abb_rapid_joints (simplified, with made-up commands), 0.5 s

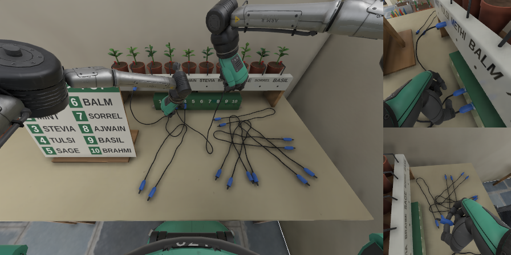R joints 116 25 -106 82 -86 100 10, 570 -133 215, 47 11 -88, -56 -73 -39, 2, tips 17 34 106, 18 57 108, 6 45 63, -10 43 56, -22 42 51. L joints 102 15 -116 76 -107 75 -11, 618 77 53, 42 -29 -86, 0 -95 32, 14, tips 17 -27 106, 18 -67 107, 6 -43 74, -10 -41 65, -21 -39 59. Torso joints 243. Base. Head 0 43. Camera 137 0 490, 64 0 -77, 0 -100 0
T_ROB_R: MoveAbsJ [116.1,24.6,-106.0,81.7,-85.8,100.2,9.7], v10, fine, tool0;
T_ROB_R: g_MoveTo 2.0;
T_ROB_R: Set_thumb [16.8,34.2,106.0];
T_ROB_R: Set_index [18.5,57.1,107.6];
T_ROB_R: Set_middle [6.4,45.3,63.0];
T_ROB_R: Set_ring [-10.3,42.7,56.3];
T_ROB_R: Set_little [-22.1,41.8,51.2];
T_ROB_L: MoveAbsJ [102.0,15.4,-116.4,76.1,-107.2,75.5,-11.4], v10, fine, tool0;
T_ROB_L: g_MoveTo 13.7;
T_ROB_L: Set_thumb [17.0,-26.8,106.2];
T_ROB_L: Set_index [17.5,-67.4,107.5];
T_ROB_L: Set_middle [6.3,-43.5,74.2];
T_ROB_L: Set_ring [-10.1,-40.9,65.4];
T_ROB_L: Set_little [-21.3,-39.4,58.7];
Set_torso [242.9];
Set_base [0.0,0.0,0.0];
Set_head [0.1,42.9];

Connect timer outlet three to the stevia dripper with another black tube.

T_ROB_R: MoveAbsJ [114.9,25.0,-106.2,81.9,-87.6,97.4,7.0], v30, fine, tool0;
T_ROB_R: g_MoveTo 0.0;
T_ROB_R: Set_thumb [17.7,43.3,101.0];
T_ROB_R: Set_index [20.4,46.9,101.7];
T_ROB_R: Set_middle [6.4,45.4,63.1];
T_ROB_R: Set_ring [-10.7,42.2,56.1];
T_ROB_R: Set_little [-21.7,41.9,51.2];
T_ROB_L: MoveAbsJ [108.4,22.0,-113.9,88.6,-105.1,79.8,-9.1], v150, fine, tool0;
T_ROB_L: Set_thumb [17.0,-26.5,106.0];
T_ROB_L: Set_index [17.5,-67.2,107.4];
T_ROB_L: Set_middle [6.3,-43.7,73.7];
T_ROB_L: Set_ring [-10.2,-39.9,65.9];
T_ROB_L: Set_little [-21.2,-39.4,59.1];
